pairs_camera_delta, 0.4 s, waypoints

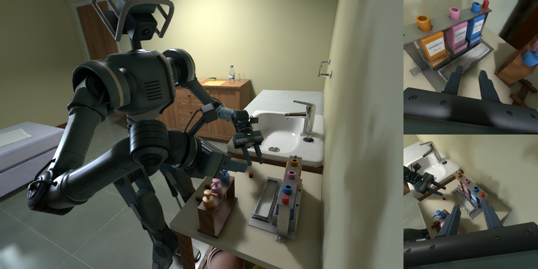R 72 62 474, 76 24 61, 54 31 -79, 43. L 202 102 799, 19 84 -50, -98 15 -12, 34. Base. Camera 546, -8 -91 -42

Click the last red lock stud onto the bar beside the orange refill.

R: position x=+0 y=+0 z=+0 rotation rx=+0.0 ry=+0.0 rz=+0.0 | L: position x=-5 y=+19 z=+80 rotation rx=+0.7 ry=-2.0 rz=-0.9 | base forward=+0 left=+0 turn_left=+0.0
